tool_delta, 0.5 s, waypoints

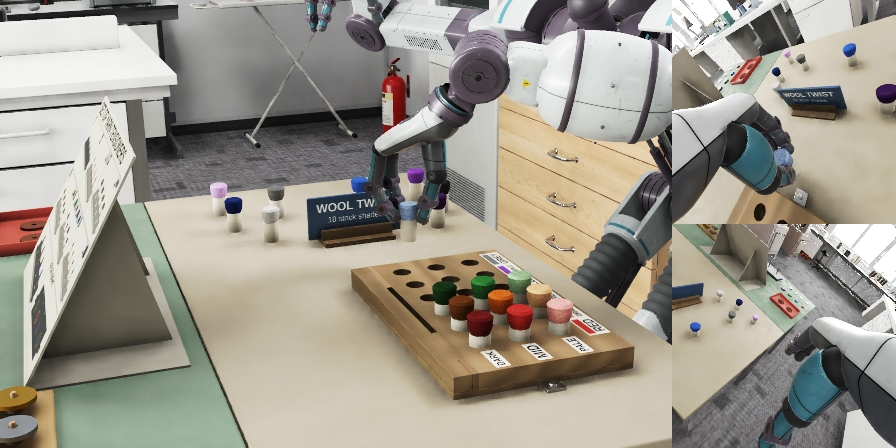R 19 210 2046, 0 100 0, -83 0 -56, 119, tips 21 -14 152, 30 130 154, 6 130 155. L 94 426 1412, -1 100 0, 89 1 -46, 17, tips 21 -39 153, 34 -75 155, 9 -76 154. Base. Camera 1366, -1 30 95, 100 4 0

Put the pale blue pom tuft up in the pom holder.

R501500499500500500500t500500500i500500500m500500500 L442607484500500500483t501489498i500506499m499505498 B500500500
